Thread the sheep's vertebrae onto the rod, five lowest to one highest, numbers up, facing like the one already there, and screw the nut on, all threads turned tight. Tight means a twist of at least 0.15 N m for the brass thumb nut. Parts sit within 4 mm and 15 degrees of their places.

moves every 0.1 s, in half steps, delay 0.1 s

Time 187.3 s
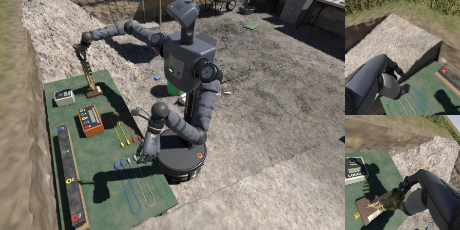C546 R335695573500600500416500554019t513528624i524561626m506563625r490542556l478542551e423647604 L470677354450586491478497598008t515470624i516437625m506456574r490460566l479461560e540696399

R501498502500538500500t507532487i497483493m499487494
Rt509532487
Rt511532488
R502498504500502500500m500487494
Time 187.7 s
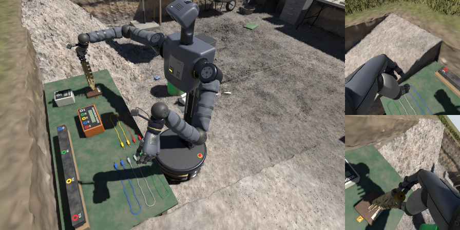C546 R335695572500600500428500570017t509529623i525559625m506563624r490543556l478542551e420649601 L470677354450586491478497598008t515470624i516437625m506456574r490460566l479461560e540696399

Rt512531487
hold
Rt507517495i497492497m500493497
Rt499500500i500499500m499500500
Rt500499500i500501500m500501500
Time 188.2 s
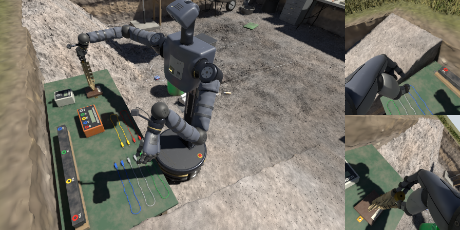C546 R335695572500600500429500570018t510529624i525560625m506563624r490543556l478542551e420649601 L470677354450586491478497598008t515470624i516437625m506456574r490460566l479461560e540696399

Rt500498500i500503500m500503500
Rt501498500i500504500m500504500
Rt502495500i500508500m500506500r500499502l500499501
Rt504496500i499507500m500504500r500497503l501497503
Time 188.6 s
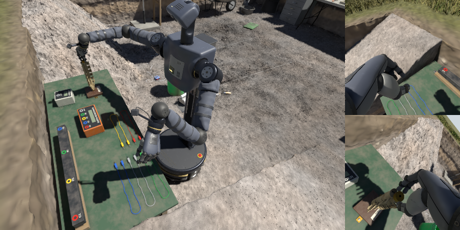C546 R335695573500600500429500571028t510524624i525566625m506568624r490543556l478542551e420649601 L470677355450586491478497598008t515470624i516437625m506456574r490460566l479461560e540696399

Rt504499501m500502501r500498506l500499504 L500500500
Rr500499504l500499503
Rt502501500l500501504
R502496499t501495500i499506500m500506500r500500502l501499504
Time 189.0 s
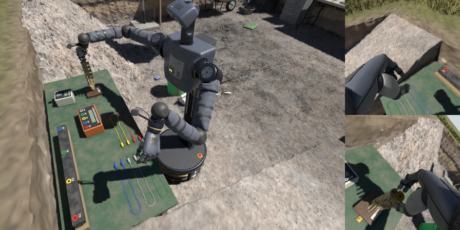C546 R335695573500600500429500571032t514523625i524570625m506570625r490540561l478540556e420649601 L470677355450586491478497598008t515470624i516437625m506456574r490460566l479461560e540696399

R500488500t501494500l501499504
R500476500r500500502
R500466500r500500502
R516460496r500500502
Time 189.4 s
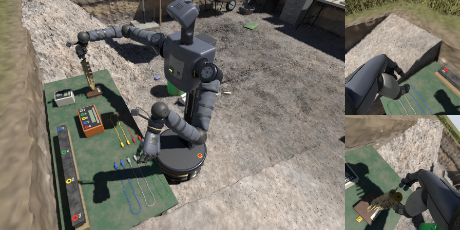C546 R335690573500600500429500571044t515517625i523576625m506576625r490540564l479539559e420649601 L470677355450586491478497598008t515470624i516437625m506456574r490460566l479461560e540696399

R541458493r500500502
R571460489
R593468485
R599478484
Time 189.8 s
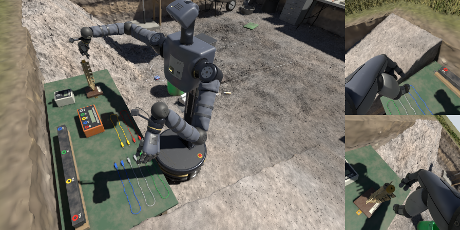C546 R348682571499600500429500570044t515517625i523576625m506576625r490540566l479539560e426643608 L470677355450586491478497598008t515470624i516437625m506456574r490460566l479461560e540696399

R593486485
R576492487
R557496489
R537498493
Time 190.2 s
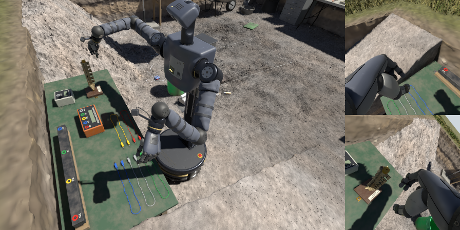C546 R364680568499600500429499570044t515517625i523576625m506576625r490540566l479539560e432637613 L470677355450586491478497598008t515470624i516437625m506456574r490460566l479461560e540696399

hold
R504500498
R500500500
hold
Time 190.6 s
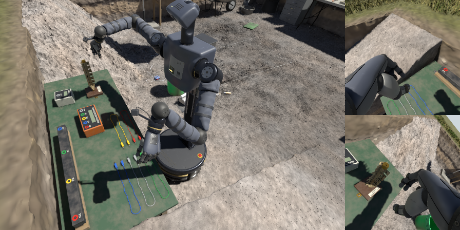C546 R367680567500600500429500570044t515517625i523576625m506576625r490540566l479539560e434636614 L470677355450586491478497598008t515470624i516437625m506456574r490460566l479461560e540696399

hold
hold
hold
hold
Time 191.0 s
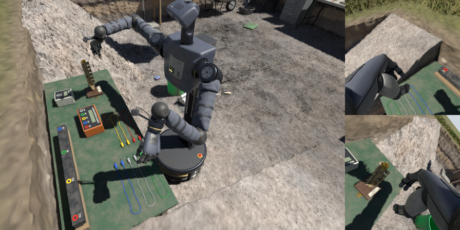C546 R367680567500600500429500570044t515517625i523576625m506576625r490540566l479539560e434636614 L470677355450586491478497598008t515470624i516437625m506456574r490460566l479461560e540696399

hold
hold
hold
hold
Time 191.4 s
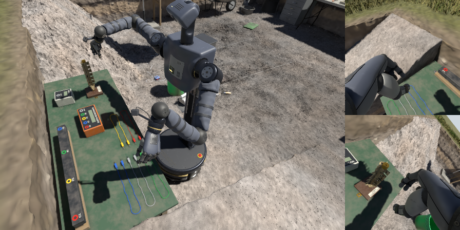C546 R367680567500600500429500571044t515517625i523576625m506576625r490540566l479539560e434636614 L470677355450586491478497598008t515470624i516437625m506456574r490460566l479461560e540696399

done
